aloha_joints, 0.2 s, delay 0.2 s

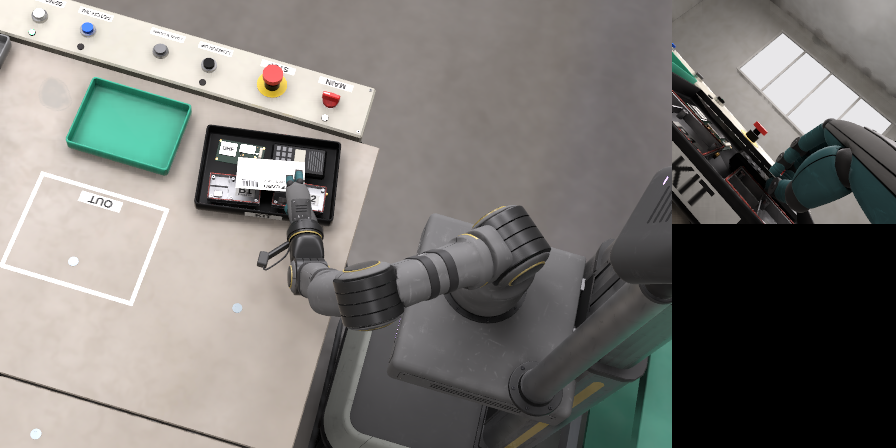R joints -45 69 -29 116 106 -52 -5, 427 -126 41, 22 -63 -74, 25 -70 67, 0, tips 13 33 103, 17 46 103, 3 47 104. Torso joints 520. Camera 303 668 1708, 1 -41 -91, -96 -26 10
[-0.790, 1.205, -0.510, 2.030, 1.844, -0.911, -0.090, 0.00, 0.013, 0.033, 0.103, 0.017, 0.046, 0.103, 0.003, 0.047, 0.104, 0.520]

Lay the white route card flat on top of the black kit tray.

[-0.789, 1.204, -0.511, 2.030, 1.843, -0.906, -0.089, 0.04, 0.013, 0.031, 0.103, 0.017, 0.048, 0.104, 0.003, 0.048, 0.104, 0.520]
